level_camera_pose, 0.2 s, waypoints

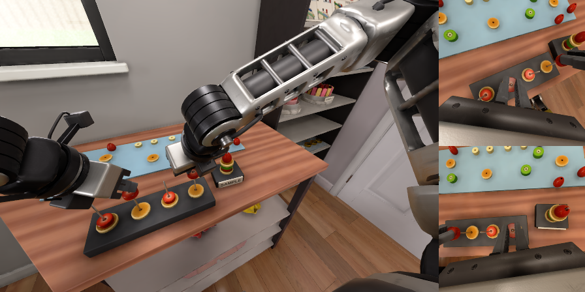R -68 259 265, -28 86 44, 84 -1 54, 13. L -201 258 204, 10 86 50, 98 0 -19, 13. Base. Camera 388, 0 59 81, 100 0 0
R483565316472586544584499554013 L450565301510586550598500481013 B500500500

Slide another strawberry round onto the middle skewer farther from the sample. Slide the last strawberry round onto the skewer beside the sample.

R483569316472586544584499554013 L450569301510586550598500481013
